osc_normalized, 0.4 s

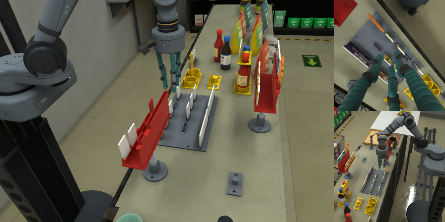R 516 189 175, -1 -1 -100, -100 0 1, 32. Base. Camera 763 -552 649, -28 75 -60, 95 29 -9

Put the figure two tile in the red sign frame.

[0.192, 0.437, -0.334, 0.000, 0.000, 0.000, 0.49, 0.000, 0.000, 0.000]
